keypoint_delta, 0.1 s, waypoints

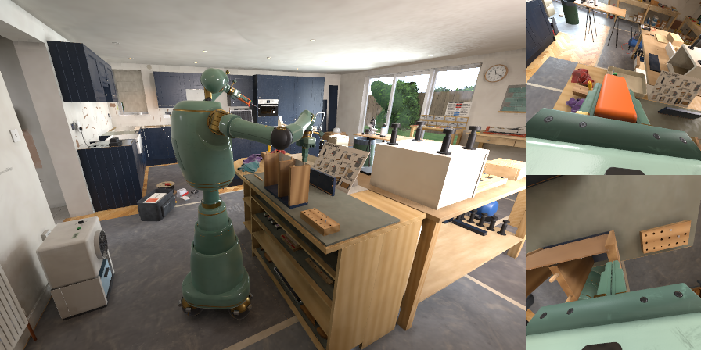R 220 299 1130, 1 100 0, 42 0 -91, 0. L -146 -9 1893, 78 48 40, 44 2 -90, 42. Base. Camera 1431, 0 32 95, 100 1 0

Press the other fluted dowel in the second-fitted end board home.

R499508501498501503503500494 L501499499496500509504501491 B500500500
